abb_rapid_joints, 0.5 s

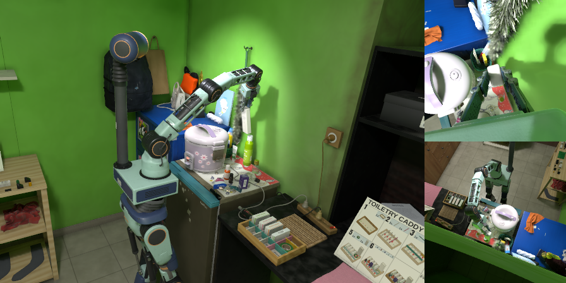R joints 5 45 28 44 3 73 -73, 719 188 393, 27 44 -86, 96 -15 23, 33. Torso joints 442. Base. Camera -550 -1229 920, 55 75 -38, 82 -56 8
MoveAbsJ [5.1,44.8,28.3,43.6,2.5,73.0,-72.7], vmax, fine, tool0;
g_MoveTo 33.0;
Set_torso [441.6];
Set_base [0.0,0.0,0.0];

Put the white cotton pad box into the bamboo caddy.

MoveAbsJ [10.8,38.3,20.4,48.8,3.3,81.0,-50.0], vmax, fine, tool0;
g_MoveTo 28.3;
Set_base [0.0,-0.1,0.0];
